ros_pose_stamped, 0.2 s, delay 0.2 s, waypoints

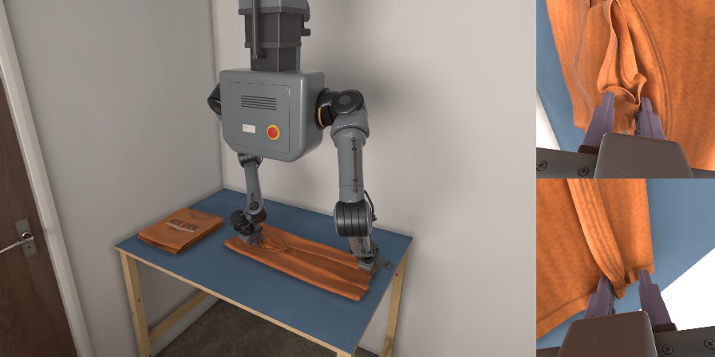R 224 -318 32, 64 0 -77, 77 0 64, 30. L 133 169 39, 64 0 -77, -75 25 -62, 27. Base. Camera -1009 -651 892, 77 52 -37, 55 -83 -1
right_pose: {position: {x: 0.2239, y: -0.3180, z: 0.0318}, orientation: {x: 0.664, y: 0.666, z: 0.240, w: 0.240}}
right_gripper: {position: 0.0302}
left_pose: {position: {x: 0.1325, y: 0.1686, z: 0.0394}, orientation: {x: -0.577, y: 0.743, z: -0.207, w: 0.268}}
left_gripper: {position: 0.0265}
base: {forward: 0.0000, left: 0.0000, turn_left: 0.000}

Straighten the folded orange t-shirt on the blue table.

right_pose: {position: {x: 0.2055, y: -0.3182, z: 0.0338}, orientation: {x: 0.664, y: 0.667, z: 0.240, w: 0.240}}
left_pose: {position: {x: 0.1200, y: 0.1685, z: 0.0454}, orientation: {x: -0.578, y: 0.743, z: -0.205, w: 0.267}}
base: {forward: -0.0003, left: 0.0000, turn_left: 0.000}
